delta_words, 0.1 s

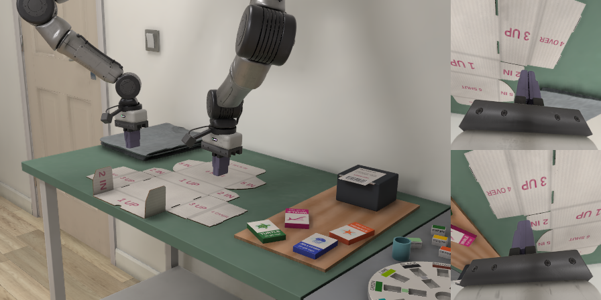R -10 441 1334, -4 100 4, -73 -5 68, 0. L -274 441 1582, 4 100 -4, -73 5 68, 0. Base. Camera 1339, 0 28 96, 100 -1 0

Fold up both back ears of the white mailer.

R right 35 down 31 away 17 tipnear 1 tipright 1 open 1 L right 14 down 32 away 37 tipaway 1 tipleft 1 open 5 B500500500
